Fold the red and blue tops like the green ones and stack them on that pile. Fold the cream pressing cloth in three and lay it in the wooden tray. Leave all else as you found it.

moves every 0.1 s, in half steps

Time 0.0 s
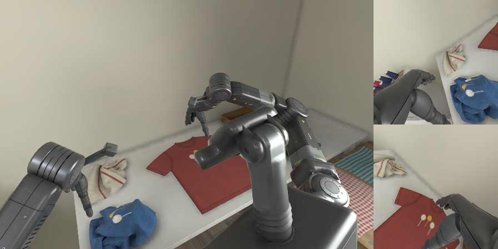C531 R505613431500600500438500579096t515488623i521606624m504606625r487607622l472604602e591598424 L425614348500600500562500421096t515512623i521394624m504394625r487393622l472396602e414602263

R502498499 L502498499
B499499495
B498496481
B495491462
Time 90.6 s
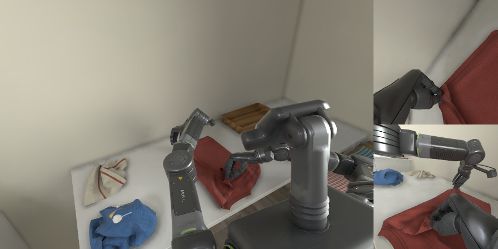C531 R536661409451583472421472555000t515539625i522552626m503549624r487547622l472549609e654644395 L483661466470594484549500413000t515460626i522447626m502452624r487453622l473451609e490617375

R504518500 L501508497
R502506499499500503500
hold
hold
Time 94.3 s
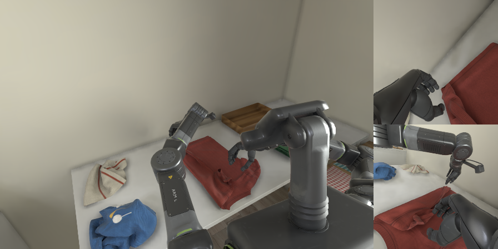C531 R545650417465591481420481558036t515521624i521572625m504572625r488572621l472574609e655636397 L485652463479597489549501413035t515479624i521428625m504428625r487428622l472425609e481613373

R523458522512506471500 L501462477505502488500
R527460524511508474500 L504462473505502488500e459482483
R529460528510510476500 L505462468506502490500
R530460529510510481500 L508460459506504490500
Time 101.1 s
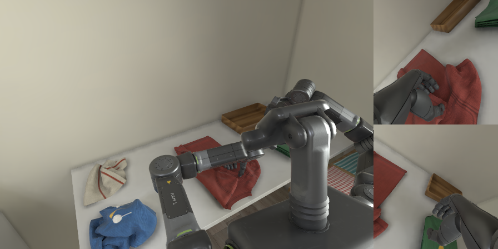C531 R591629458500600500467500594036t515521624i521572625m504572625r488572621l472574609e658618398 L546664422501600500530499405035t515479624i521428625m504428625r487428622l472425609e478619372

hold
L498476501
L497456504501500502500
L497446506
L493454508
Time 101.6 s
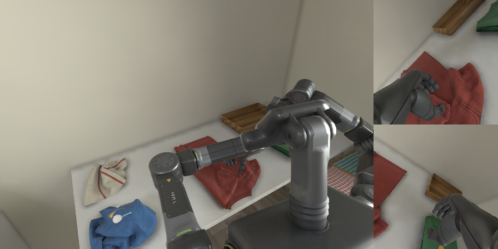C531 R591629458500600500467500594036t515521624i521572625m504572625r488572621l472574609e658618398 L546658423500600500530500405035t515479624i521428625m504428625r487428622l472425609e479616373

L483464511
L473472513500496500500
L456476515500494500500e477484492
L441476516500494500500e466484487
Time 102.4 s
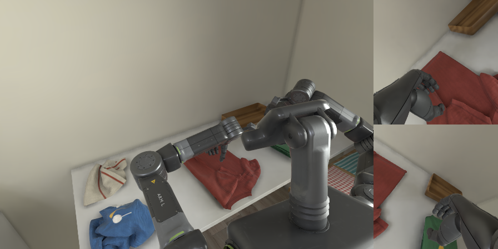C531 R591629458500600500467500594036t515521624i521572625m504572625r488572621l472574609e658618398 L524648430500600500536500407035t515479624i521428625m504428625r487428622l472425609e465611367

L390488528501492502500
L397490528501494502500
L411496533500492500500
L424502532500492500500e478500485
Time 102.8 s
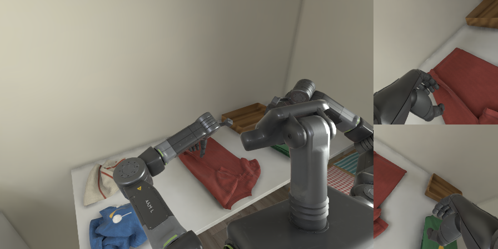C531 R591629458500600500467500594036t515521624i521572625m504572625r488572621l472574609e658618398 L504647437500600500540500408035t515479624i521428625m504428625r487428622l472425609e456612361

L436510533500492500500
L444518531503492501500
L450524529502492499500
L455526527500492500500
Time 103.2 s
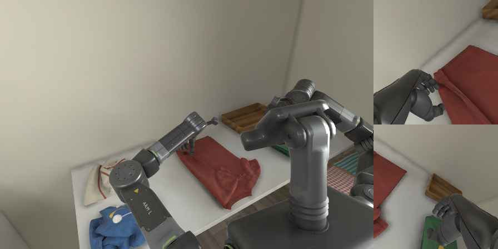C531 R591629458500600500467500594036t515521624i521572625m504572625r488572621l472574609e658618398 L493650443500600500545500411035t515479624i521428625m504428625r487428622l472425609e454614360

L461526525500494500500
L467526523501494502500
L478516514
hold
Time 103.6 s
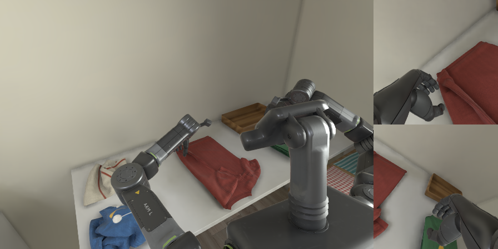C531 R591629458500600500467500594036t515521624i521572625m504572625r488572621l472574609e658618398 L486655448499600500549500413035t515479624i521428625m504428625r487428622l472425609e454616360

hold
hold
hold
L499506498
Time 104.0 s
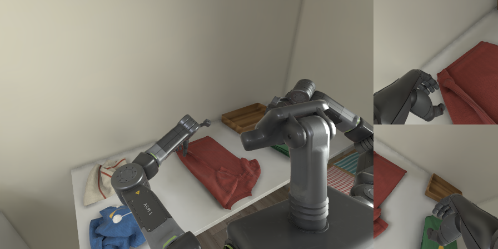C531 R591629458500600500467500594036t515521624i521572625m504572625r488572621l472574609e658618398 L486656448499600500549500413035t515479624i521428625m504428625r487428622l472425609e454616360

L499514498
L499524498501500497500
L499528498
L499528498
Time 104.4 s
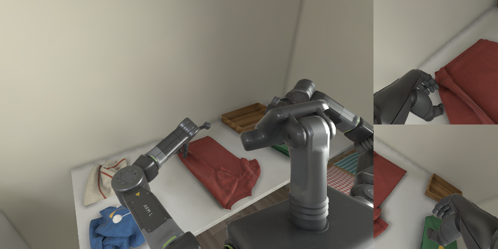C531 R591629458500600500467500594036t515521624i521572625m504572625r488572621l472574609e658618398 L486660448500600500549500413035t515479624i521428625m504428625r487428622l472425609e454619360

L499522498
L502510504
L507502510
L511498512e519494515
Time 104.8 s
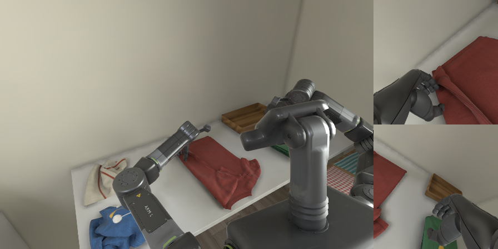C531 R591629458500600500467500594036t515521624i521572625m504572625r488572621l472574609e658618398 L487663449500600500549500413035t515479624i521428625m504428625r487428622l472425609e455621361

L512498514e521494514
L513498516e524496514
L514498517e527500517
L516498521e528500519
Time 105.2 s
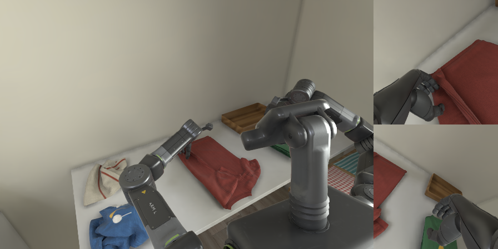C531 R591629458500600500467500594036t515521624i521572625m504572625r488572621l472574609e658618398 L489663452500600500549500413035t515479624i521428625m504428625r487428622l472425609e459620363

L515498524500502500500
L517498527500506500500
L516496530502508499500
L514496531502508499500
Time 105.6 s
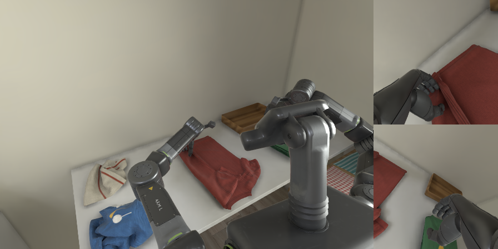C531 R591630458500600500467500594036t515521624i521572625m504572625r488572621l472574609e658618398 L493663457500600500546500411035t515479624i521429625m504428625r487428622l472425609e464620367

L516498530500508500500
L520500528501510502500
L522500524503510501500
L520498521502508499500
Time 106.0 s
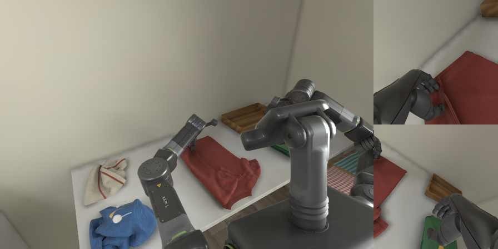C531 R591629458500600500467500594036t515521624i521572625m504572625r488572621l472574609e658618398 L497664464500600500540500408035t515479624i521429625m504428625r487428622l472425609e471620370

L521498518502506499500
L520496516500506500500
L522496515500506500500
L518496513500506500500
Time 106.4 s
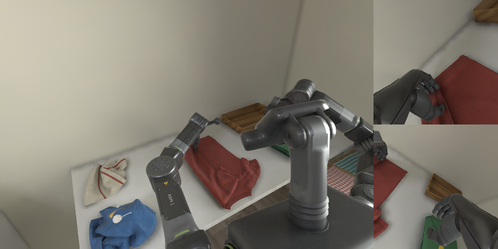C531 R591629458500600500467500594036t515521624i521572625m504572625r488572621l472574609e658618398 L501664468500600500536500407035t515479624i521429625m504428625r487428622l472425609e477620372

L516498512
L515498510503504501500
L514494508502504499500
L512482501500504500500
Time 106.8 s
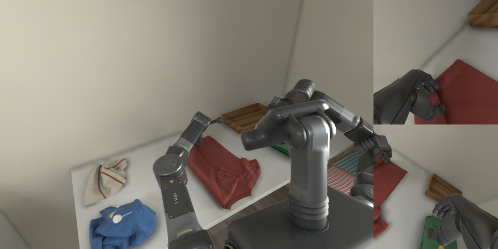C531 R591629458500600500467500594036t515521624i521572625m504572625r488572621l472574609e658618398 L504664471500600500533500406035t515479624i521429625m504428625r487428622l472425609e482619374

L507468492500504500500
L507456483500504500500e489472497
L506452478500506500500e483468493
L506446474500510500500e477470492
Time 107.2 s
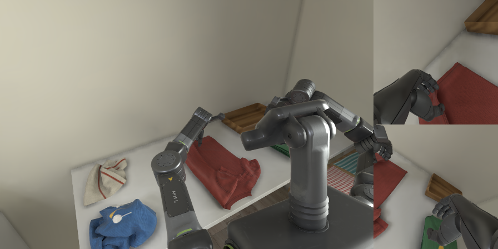C531 R591629458500600500467500594036t515521624i521572625m504572625r488572621l472574609e658618398 L506657469500600500531500405035t515479624i521429625m504428625r487428622l472425609e480615373

L508444468500516500500e469476489
L506442460500520500500e458478482
L502442453500524500500
L498442446500524500500
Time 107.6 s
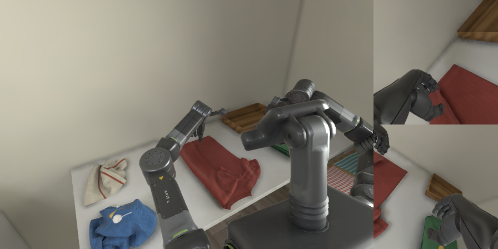C531 R591629458500600500467500594036t515521624i521572625m504572625r488572621l472574609e658618398 L507646462500600501518501402035t515479624i521429625m504428625r487428622l472425609e472610370

L495450444500522500500
L492456447499520498500
L491464450499518498500
L491470455499516498500
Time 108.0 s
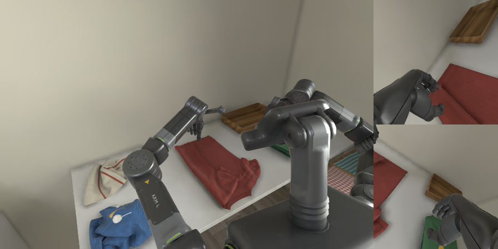C531 R591629458500600500467500594036t515521624i521572625m504572625r488572621l472574609e658618398 L506638454500600501506501400035t515479624i521429625m504428625r487428622l472425609e462608365

L491476459500512500500
L495484473
L498492488
hold
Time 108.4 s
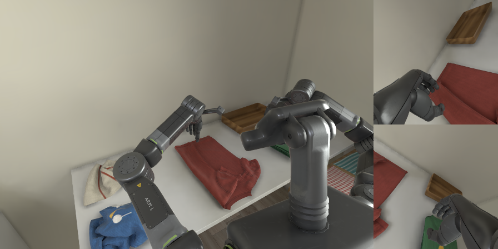C531 R591629458500600500467500594036t515521624i521572625m504572625r488572621l472574609e658618398 L505634447500600501499501400035t515479624i521429625m504428625r487428622l472425609e458607362

hold
R496498497 L496498497
R492496498 L493498495 B500500498
R487496498500498500500 L488498491 B501500495
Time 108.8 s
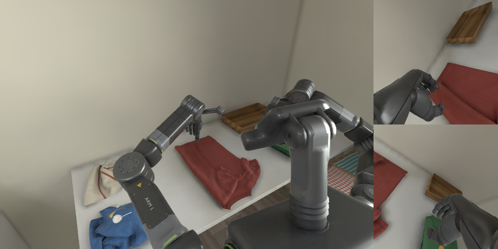C531 R591630458500600500467500594036t515521624i521572625m504572625r488572621l472574609e658618398 L505634447500600501499501400035t515479624i521429625m504428625r487428622l472425609e457607362

R483496498 L484498488500498500500 B501500492
R477498499500496500500 L477498487500496500500 B501500490
R470498498500494500500 L473498483500494500500e482496487 B501500489
R465496498502494499500 L467496481500494500500 B502500487
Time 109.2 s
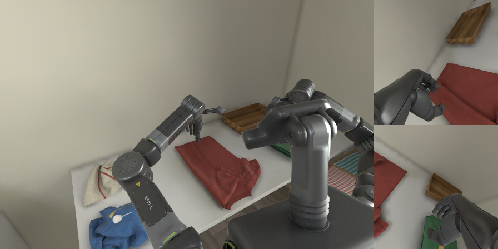C531 R591630458500600500467500594036t515521624i521572625m504572625r488572621l472574609e658618398 L505635447500600501499501400035t515479624i521429625m504428625r487428622l472425609e456607363

R461496499502494499500 L463498479500492500500 B502500484
R455498501500492500500 L458498477500492500500 B502500482
R453498501500492500500 L456498474500492500500 B503500481
R450496500500490500500 L453496473500492500500 B503500479
